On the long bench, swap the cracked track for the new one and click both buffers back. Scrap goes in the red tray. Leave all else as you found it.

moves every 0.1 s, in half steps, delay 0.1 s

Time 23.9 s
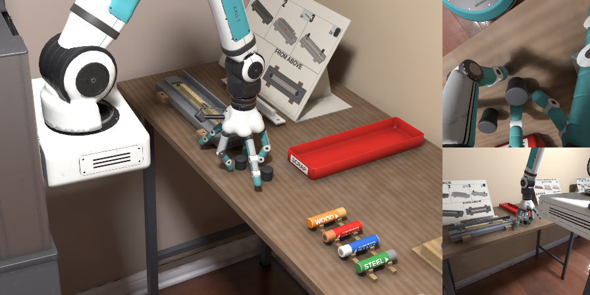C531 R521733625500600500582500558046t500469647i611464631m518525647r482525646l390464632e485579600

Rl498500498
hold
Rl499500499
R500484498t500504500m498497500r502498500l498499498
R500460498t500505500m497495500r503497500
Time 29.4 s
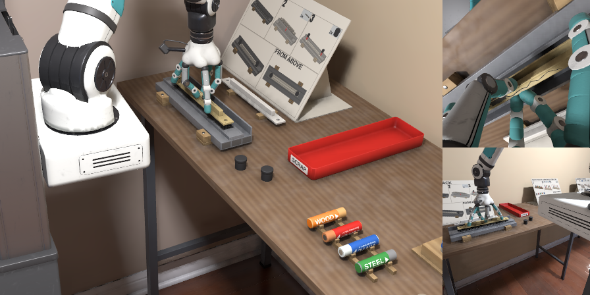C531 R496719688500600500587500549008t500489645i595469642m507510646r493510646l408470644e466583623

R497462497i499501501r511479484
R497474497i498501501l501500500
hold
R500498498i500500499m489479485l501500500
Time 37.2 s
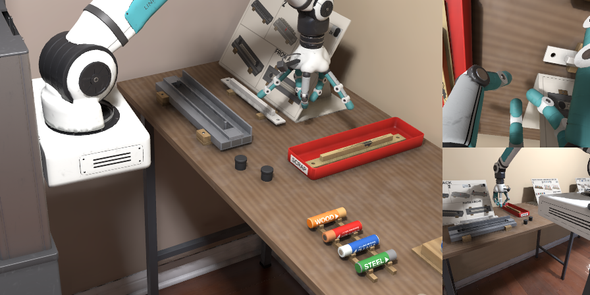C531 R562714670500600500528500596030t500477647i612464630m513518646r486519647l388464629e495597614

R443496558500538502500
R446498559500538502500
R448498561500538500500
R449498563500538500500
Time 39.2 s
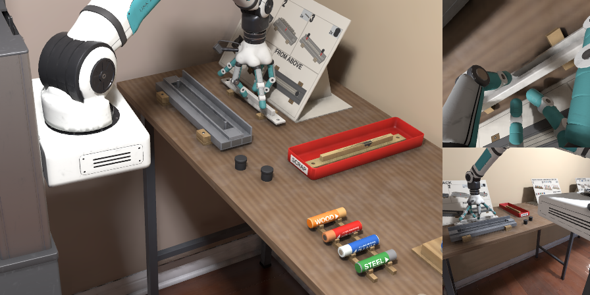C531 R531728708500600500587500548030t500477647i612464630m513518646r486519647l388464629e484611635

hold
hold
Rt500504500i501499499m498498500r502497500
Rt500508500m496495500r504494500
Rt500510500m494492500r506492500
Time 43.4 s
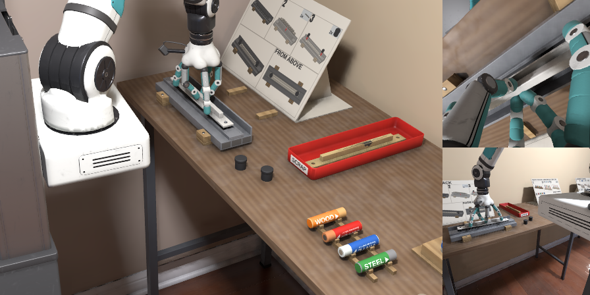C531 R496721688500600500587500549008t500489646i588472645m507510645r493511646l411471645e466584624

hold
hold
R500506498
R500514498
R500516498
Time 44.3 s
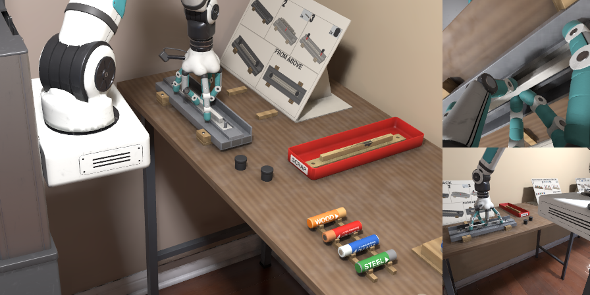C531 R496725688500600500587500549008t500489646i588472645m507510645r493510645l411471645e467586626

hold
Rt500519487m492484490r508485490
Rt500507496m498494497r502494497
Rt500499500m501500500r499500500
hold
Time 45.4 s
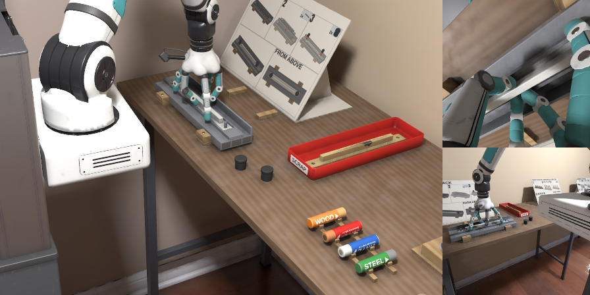C531 R496725688500600500587500549016t500485645i592470643m509514645r491514646l407470643e467586626

Rt500491501i510496493r497503501l488496491
Rt500499501i507498494l492497493
Rt500503500i506498495
Rt500504500i505499496r499500501
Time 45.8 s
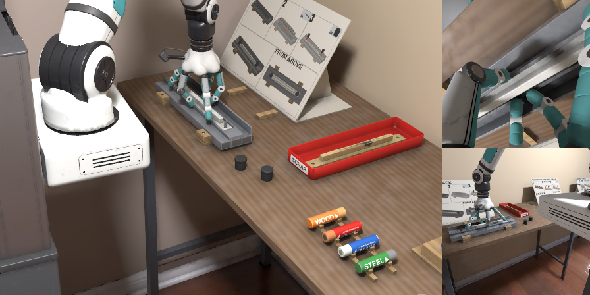C531 R496725688500600500587500549032t500473646i607465634m513518646r487519646l390464632e467586626

Ri503499498m501501501l498500499
Ri502499499l499500499
Rr499501501
Rm501501501l499500499
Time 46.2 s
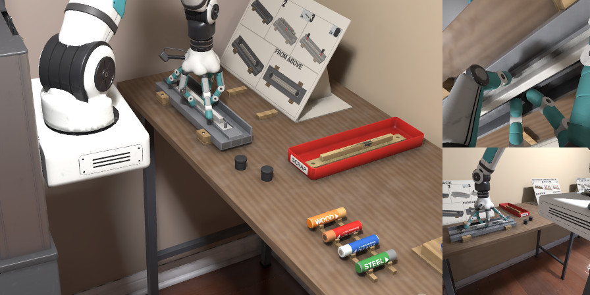C531 R496725688500600500587500549030t500477646i613463629m513518646r487518646l387464629e467586626

Rl497499497
Ri501500499r499501501
hold
R500496498t500498500m502503501r498503501
R499476496t500494500m505507501r495507501
R502454491t500493500m505507500r494508500
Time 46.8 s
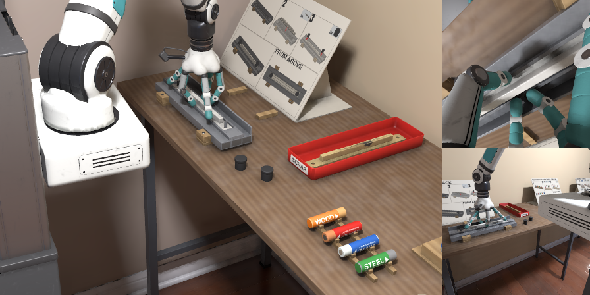C531 R496725688500600500587500549031t500476646i611464631m514519647r486519647l388464630e467586626

R512448462500498500500m503504500r497505500
R523456431500496500500r499502499
R533474412500494500500
R536488406
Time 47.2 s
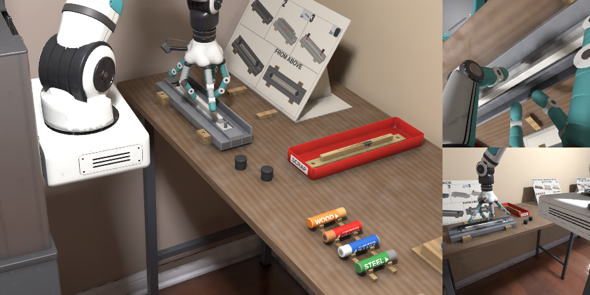C531 R499715681500600501587500550046t500470646i611464631m518525647r482526647l388464630e466579617

R536498404498496500500
R536498404498496500500
R535498402500496500500
R537498401500496498500
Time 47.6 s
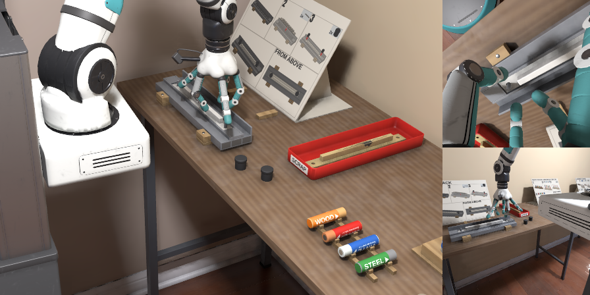C531 R507714660499600500585500553046t500469646i611464631m518525647r482525646l388464630e469574607

R538498403498496498500
R536498404498496500500
R534506406500496500500
R533514412500496498500
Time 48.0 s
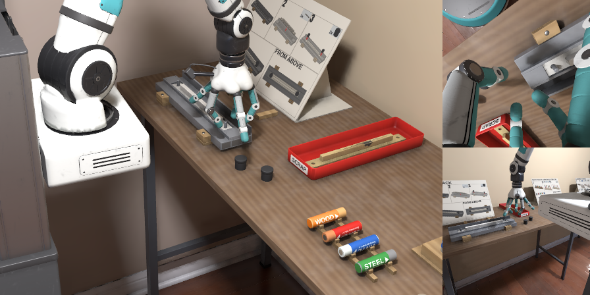C531 R515714639499600500583500555046t500469646i611464631m518525647r482525646l388464630e471570597

R522524435
R512530462
R505520485
hold
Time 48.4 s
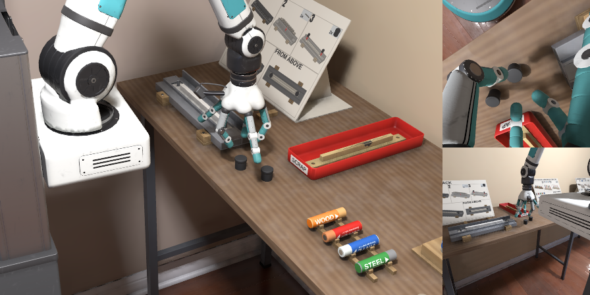C531 R521719626500600501582500557046t500469646i611464631m518525647r482525646l388464630e476571593

R498498498500498500500
hold
R500498498500500500500
R500502498
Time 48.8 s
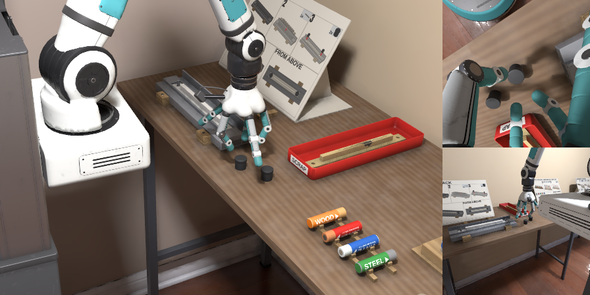C531 R521720625500600500582500558046t500469646i611464631m518525647r482525646l388464630e476571594

R499518496
R499534496
R502538498
R500536498
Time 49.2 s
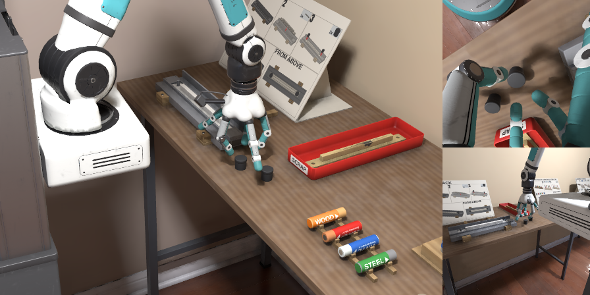C531 R521724625500600500582500558046t500469646i611464631m518525647r482525646l388464630e479573596

R499532496
R497528497
R500516498
R500506498
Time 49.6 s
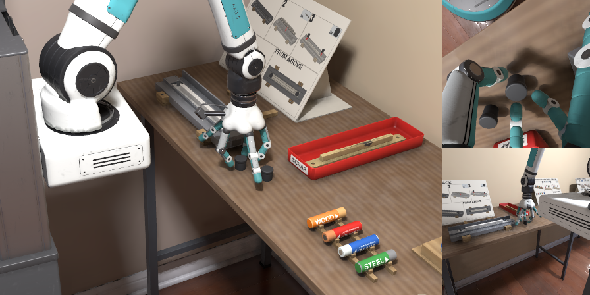C531 R521732625500600500582500558046t500469646i611464631m518525647r482525646l388464630e484578599

hold
hold
Rt500501500m498498499r500499500l499499499
Rt500505500m496495499r502497500
Rt500508500m494492499r504494500
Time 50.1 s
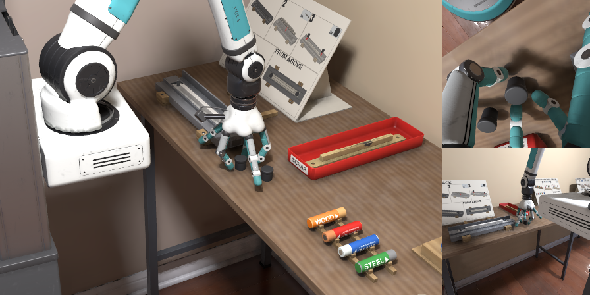C531 R521733625500600500582500558045t500470646i611464631m518525647r482525646l388464630e485578599

Rt500510500m494491500r506492500l499500499
Rt500510500m495492500r507491500
Rt500505500m497496500r504495500
Rt500499500m500500499r503496500
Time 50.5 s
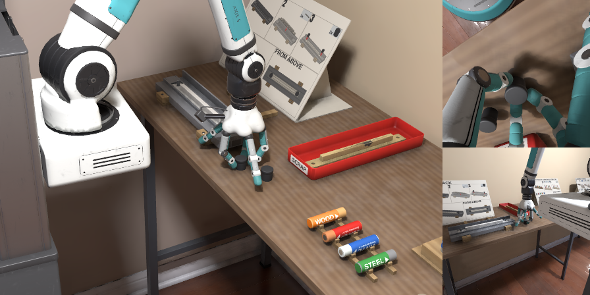C531 R521733625500600500582500558025t500480647i611464631m512516647r487518647l388464630e485578599

Rt500506497i501500499m496495497r503496498l499500499
Rt500517491i499500501m491488493r508489493l501500501
Rt500526484i496501503m486481487r512483487l504501504
Rt500527482i494502505m485479485r514481485l507502505
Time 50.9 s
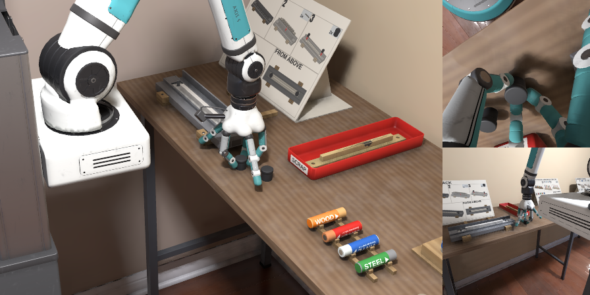C531 R521733625500600500582500558022t500481647i610464632m511515646r489516647l389464631e485578599

Rt500525483i494502505m486480485l507502506
Ri494502505r513483486l506502505
Ri494502505r513483487l506502504
Ri496501503l504501503
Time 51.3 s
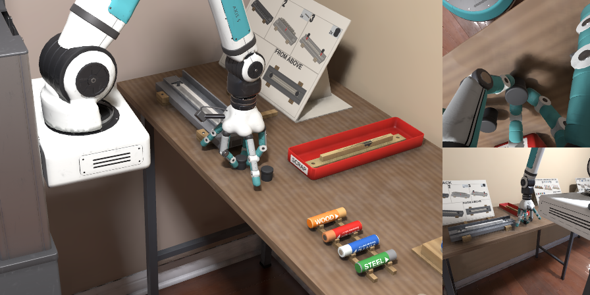C531 R521733625500600500582500558020t500483646i604466637m511515646r489515646l396466637e485578599

R500494498t500525483m486479485r514482486l502501501
R500476498l503501502
R498454498m486479484l502501501
R495430507500504500500l503501502
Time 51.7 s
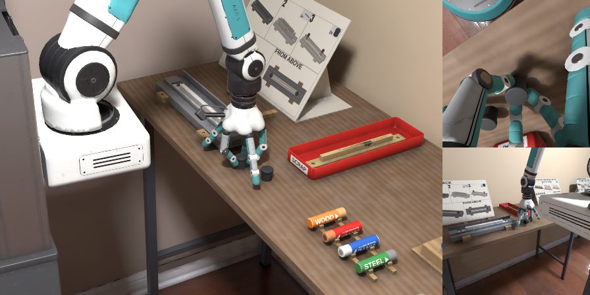C531 R521731625500600500582500558020t500483646i600467640m511515646r489515646l401468641e484577599

R493420522500506500500
R486432548500506500500r515483486l503501502
R479454570500508500500
R476478585500508502500l501500500
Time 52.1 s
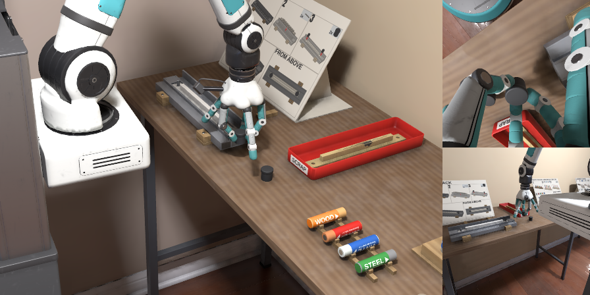C531 R520716631500600500584500555020t500483646i600467640m511515646r489515646l404469642e473570594

R477492589500506502500
R477502587500506500500
R479508579r514482486l502501501
R483518553502502502500
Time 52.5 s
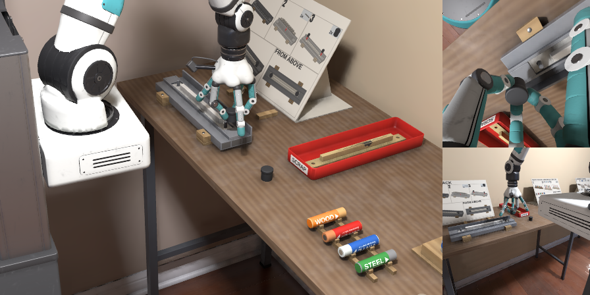C531 R515713651500600499587500550020t500483646i600467640m511515646r489515646l406469643e471572602

R490522529502502502500l503501502
R496514509
R498504500
hold
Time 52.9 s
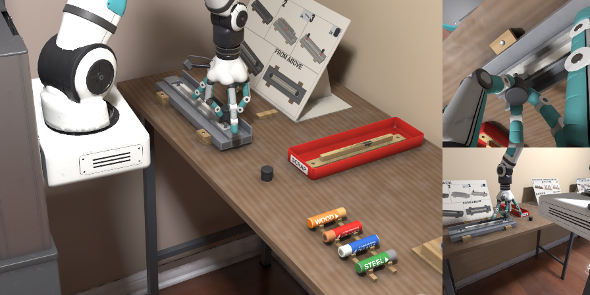C531 R512717659500600500587500549020t500483646i600467640m511515646r489515646l408470644e472576608

Rl499500499
hold
R501502496
R501508496l502500501
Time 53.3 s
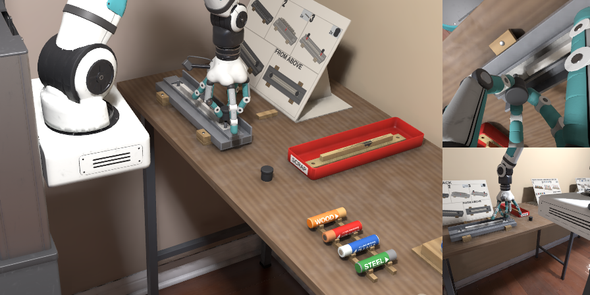C531 R512718659500600500587500549020t500483646i600467640m511515646r489515646l408470644e472576608

R499510496
R500510498
R500510498
R500508498
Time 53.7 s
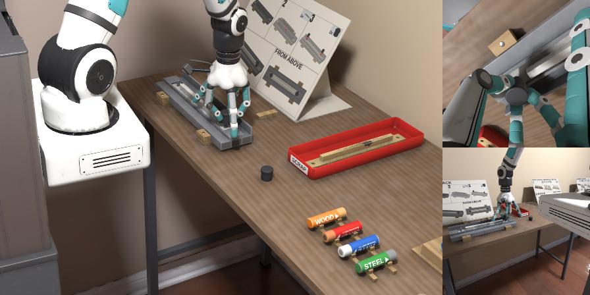C531 R512720659500600500587500549020t500483646i600467640m511515646r489515646l410470645e473577609

R498504498
hold
R499500496
hold
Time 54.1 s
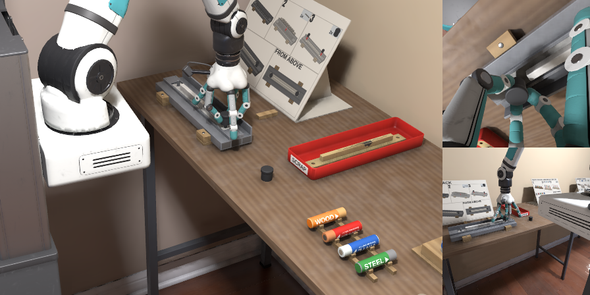C531 R512721659500600500587500549020t500483646i600467640m511515646r489515646l410470645e474578610

hold
hold
R500504498
R500512498
R500514498
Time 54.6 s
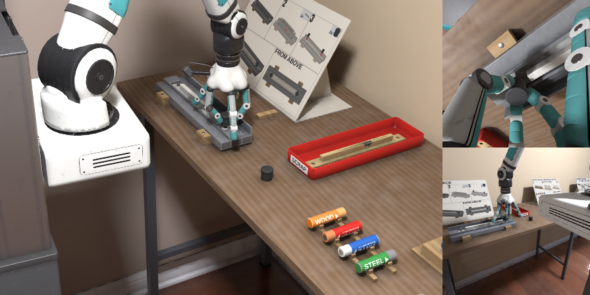C531 R512722659500600500587500549020t500483646i600467640m511515646r489515646l410470645e474578611

R500510498
R500508498
R500510498
hold
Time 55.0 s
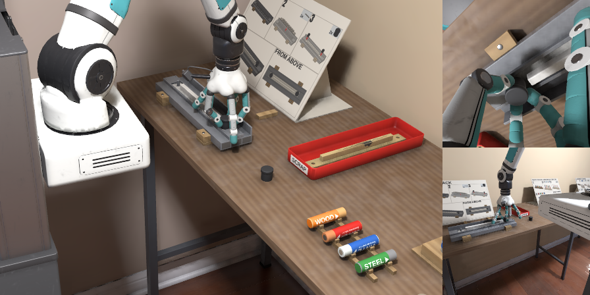C531 R512724659500600500587500549020t500482646i600467640m511515646r489515645l410470645e475579612

hold
R499504496
R499500496
R499496496
R499494496
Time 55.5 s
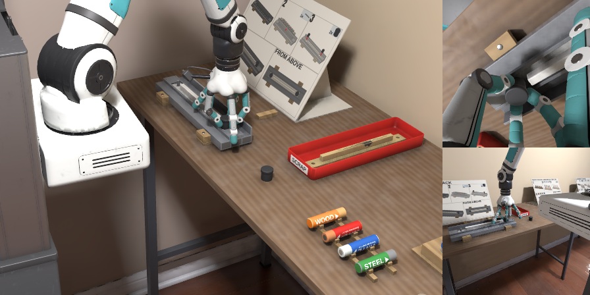C531 R512724659500600500587500549020t500482646i600467640m511515646r489515645l410470645e475579612

R500494498
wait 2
Rt500514492m492489493r508491494
Rt500501500m500499500r500499500
R499494496t500499500m500501500r500501500
Rr500500499
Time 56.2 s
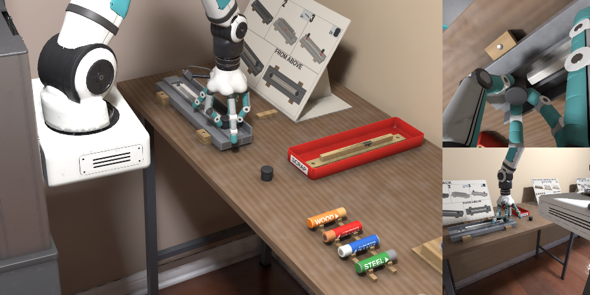C531 R512724659500600500587500549022t500481647i600467640m511515646r489515646l410470645e475579612

Rt500500499m500500499r500500499
Rt500500499m500500499r500500499
Rt500496499i501500499m502503499r497504499l499500499
Rt500490499i506498495m505507499r494508500l488496493
Rt500489500i505498496m507510500r493509501l484495490
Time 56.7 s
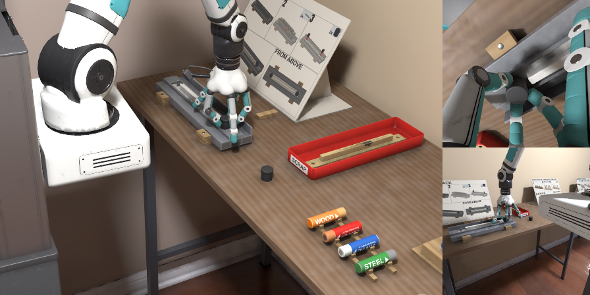C531 R512724659500600500587500549029t500477646i600467640m514518646r487518645l410470645e475579611

Rt500493500i512496490m504506500r496505501l483495488
Rt500498501m502503501l489497492
Ri508498493l492498493
Ri507498494
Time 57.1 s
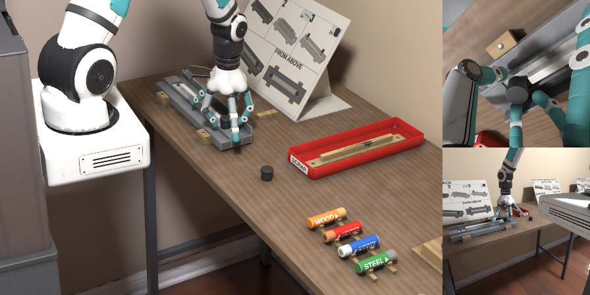C531 R512724659500600500587500549046t500469646i607465634m519525646r482525646l391465632e475579611

Ri504499496
hold
Ri504499496l499499499
Ri504499496
R500486498i504499496
